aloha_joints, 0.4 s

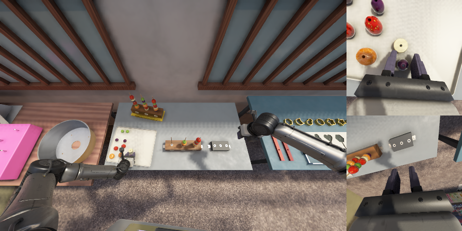R joints 69 66 -94 111 73 -72 48, 436 -355 318, 0 0 -100, 0 -100 0, 24. L joints 29 50 -108 91 -30 -51 -52, 299 333 27, 62 5 -78, 8 -100 0, 36. Torso joints 552. Base. Head 6 64. Camera 221 6 940, 43 4 -90, 10 -99 0
[0.501, 0.873, -1.889, 1.583, -0.524, -0.897, -0.915, 0.38, 1.206, 1.147, -1.646, 1.934, 1.273, -1.248, 0.841, 0.26, 0.552, 0.000, 0.000, 0.000, 0.101, 1.122]

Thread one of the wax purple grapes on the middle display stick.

[0.501, 0.873, -1.889, 1.583, -0.524, -0.897, -0.916, 0.22, 1.206, 1.147, -1.646, 1.934, 1.273, -1.248, 0.841, 0.26, 0.552, 0.000, 0.000, 0.000, 0.102, 1.122]
